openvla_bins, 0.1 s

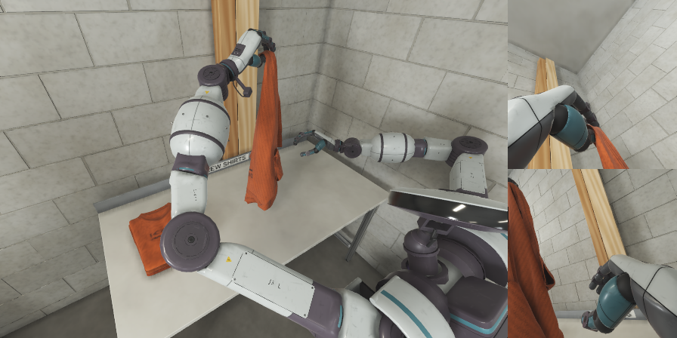R 235 -108 1177, -89 46 8, -42 -87 27, 50, tips 22 23 153, 30 93 154, 6 93 155. L 49 -397 789, 58 -26 77, -18 88 44, 0, tips 25 -49 152, 31 -69 155, 6 -65 153. Base. Camera 1004, 2 -79 -61

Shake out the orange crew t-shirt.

124 124 127 118 124 131 107 128 128 128 128 128 128 128 128 128 128 128 128 128 128 128 0 128 128 128 128 128 128 128 128 128 128 128 128
